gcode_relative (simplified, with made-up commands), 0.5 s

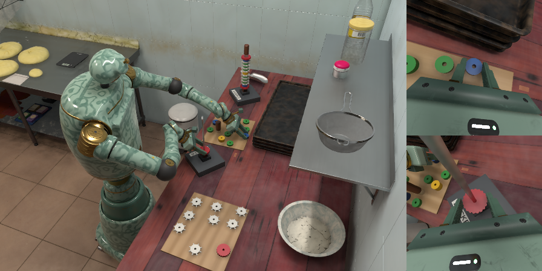R 462 68 904, 70 15 -70, 20 -98 -1, 54. L 682 269 827, 69 -14 -71, -20 -98 0, 35. Base. Camera 614 -1205 2120, -9 75 -66, 100 8 -4

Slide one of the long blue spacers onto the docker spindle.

T1 G91 G1 X0.0 Y-0.2 Z0.0 A0.0 B0.0 C0.0 S66.5
T2 G91 G1 X0.0 Y0.0 Z0.0 A0.0 B0.0 C0.0 S30.5
